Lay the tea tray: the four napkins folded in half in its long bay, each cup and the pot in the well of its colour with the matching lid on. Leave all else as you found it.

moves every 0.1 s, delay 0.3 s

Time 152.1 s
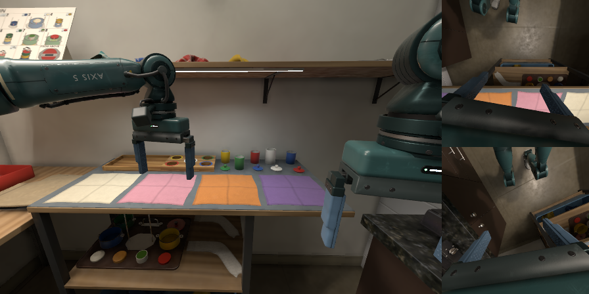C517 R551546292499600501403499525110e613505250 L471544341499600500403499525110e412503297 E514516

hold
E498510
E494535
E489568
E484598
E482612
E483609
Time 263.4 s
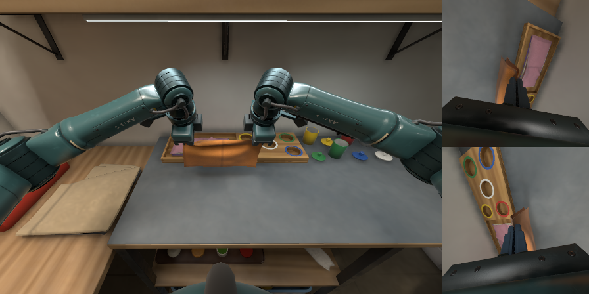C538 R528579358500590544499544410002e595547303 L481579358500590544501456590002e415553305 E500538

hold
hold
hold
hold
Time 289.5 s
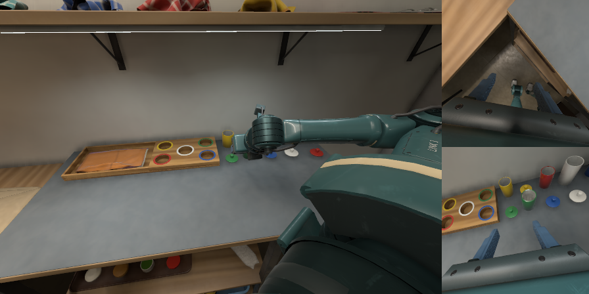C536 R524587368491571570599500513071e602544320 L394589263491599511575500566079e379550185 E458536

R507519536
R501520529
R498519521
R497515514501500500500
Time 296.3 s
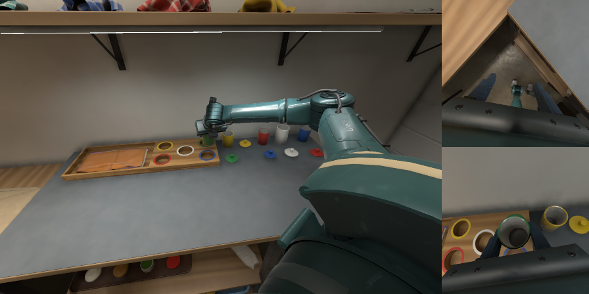C536 R486598412480571567596500528053e563544345 L394590263490599511575500566079e379550185 E458536

R498510506
R500508502
R500504500
hold
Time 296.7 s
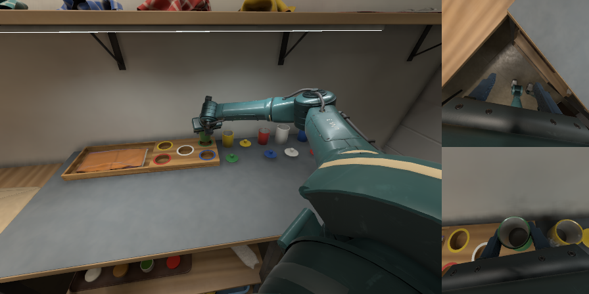C536 R482601420480571568596500529053e557545347 L394589262490599511575500566079e379550185 E458536

hold
hold
R500502500
R501504500
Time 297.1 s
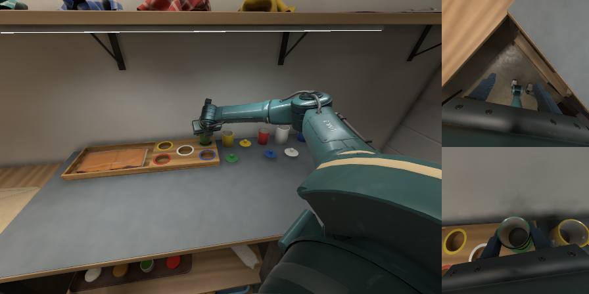C536 R482603420480571568596500529053e557545347 L394589263490599511575500566079e379550185 E458536

R501504500
R501504499
R500505499
R500504500
R500502500
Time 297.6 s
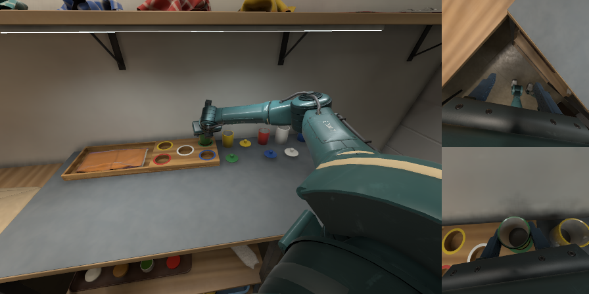C536 R482604420480571568596500529053e557546347 L394589263491599511575500566079e379550185 E458536

hold
hold
hold
R500502500
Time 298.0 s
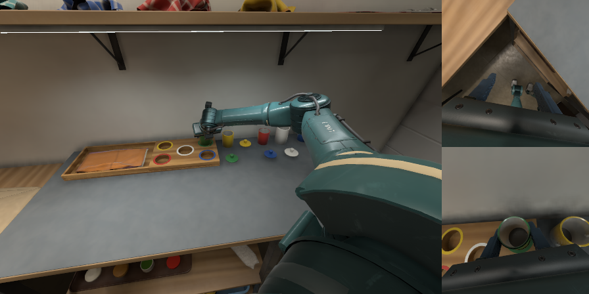C536 R483606420480571568596500529053e557546347 L394589263491599511575500566079e379550185 E458536

R500504500
R500505500
R500505500
R500506500
R500506500
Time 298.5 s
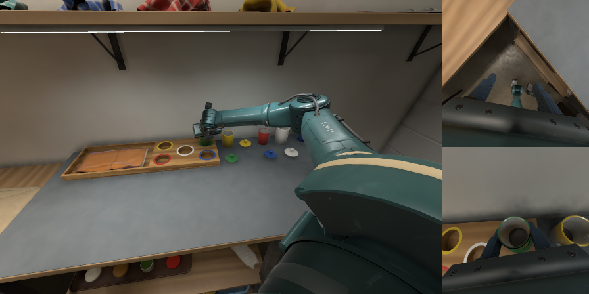C536 R482607420480571568596500529053e557547347 L394589263491599511575500566079e379550185 E458536

R500505500
R500504500
R500503499
hold
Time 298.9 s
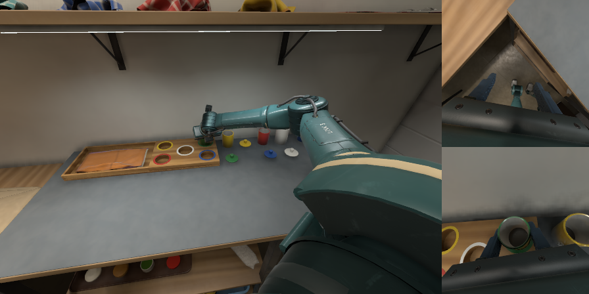C536 R483609420480571568596500529053e556548347 L394589263491599511575500566079e379550185 E458536

hold
R500503500500500500517
hold
hold
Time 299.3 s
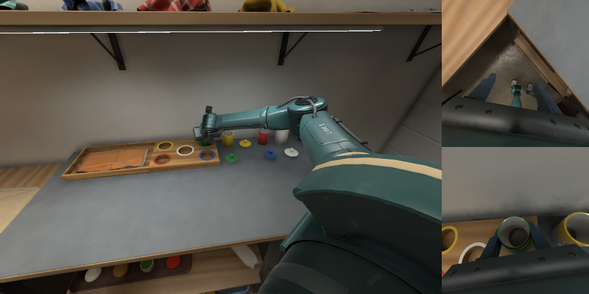C536 R483610420480570568596500529053e556548347 L394589263490599511575500566079e379550185 E458536

hold
hold
hold
hold
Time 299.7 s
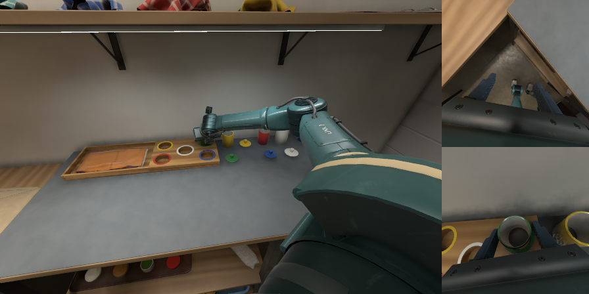C536 R483611420480570568596500529070e556549347 L394589262491599511575500566079e379550185 E458536

hold
R501495494
R503488488
R505481483
R507477480
R509476481499501500500
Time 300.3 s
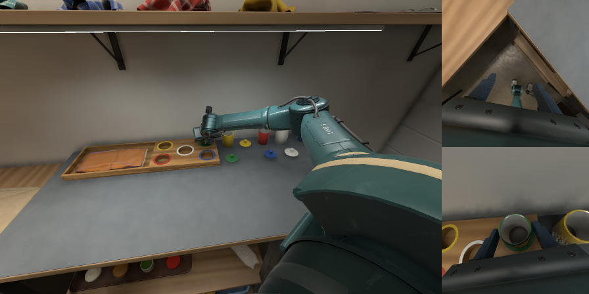C536 R483608417480570568596500529070e558547346 L394589263491599511575500566079e379550185 E458536

R513479484
R522489493499502500500
R531498502500503500500e523496492
R536502506500504500500
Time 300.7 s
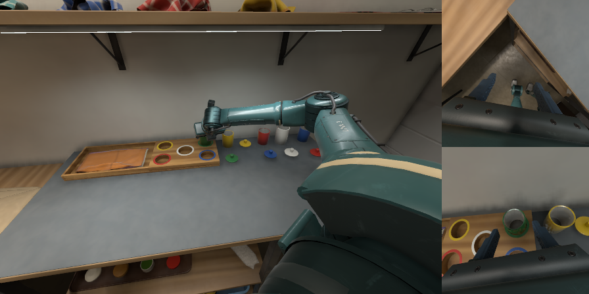C536 R486599410480570568596500528070e565545345 L394589263491599511575500566079e379550185 E458536

R535503507499504500500
R529503506499503499500
R523502505500502500503
R517502503500502500500
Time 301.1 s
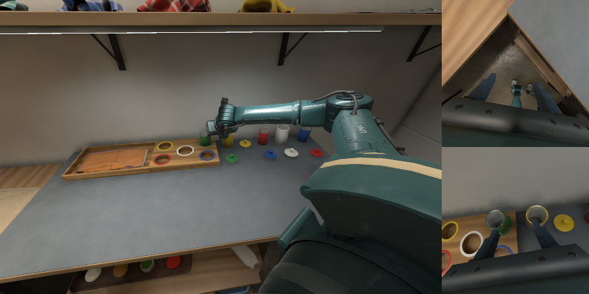C536 R500598411483571569597500523070e575544341 L394590263491599511575500566079e379550185 E458536

R512502502
R506501501
hold
hold
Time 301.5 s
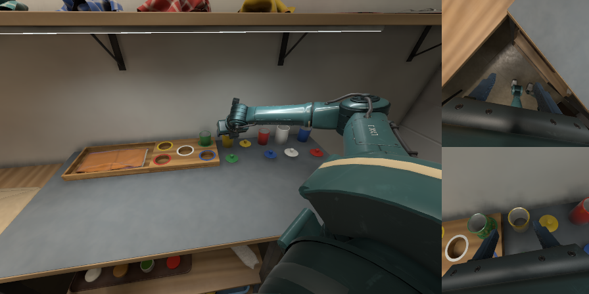C536 R510599413486571569598500520073e581544337 L394590263491599511575500566079e379550185 E458536

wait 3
R500504504
R499508508
R499513512
R499515514501500500500
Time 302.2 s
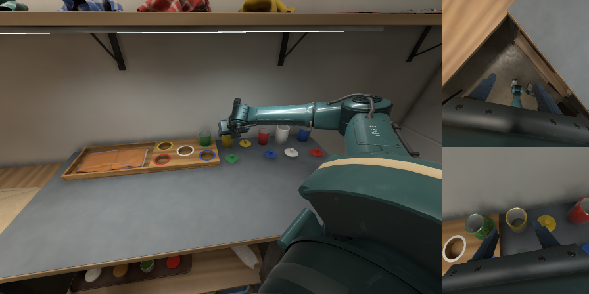C536 R510600413486571569598500520073e581544337 L394590263490599511575500566079e379550185 E458536

R498516516
R497516515
R498514513
R499510510
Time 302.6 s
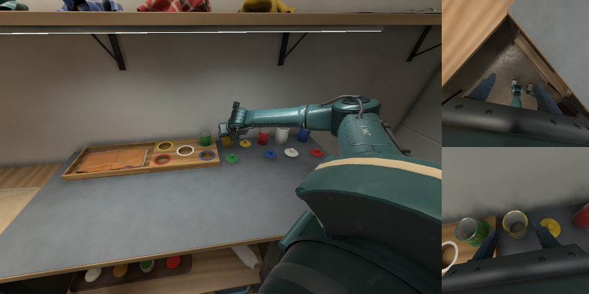C536 R510606419486571569598500520073e577546340 L394590263490599511575500566079e379550185 E458536

R498507508
R499505505
R499503503
hold
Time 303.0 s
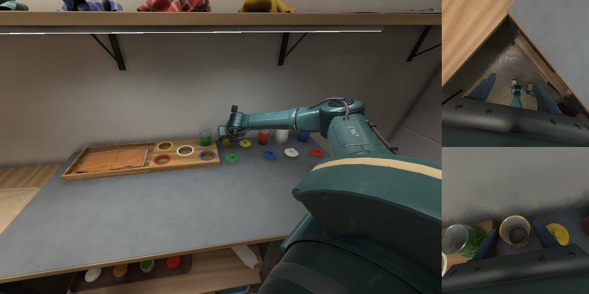C536 R509611424486571569598500520073e572548342 L394590263490599511575500566079e379550185 E458536

hold
hold
R501499500500501500495
hold
R500500500500500500495
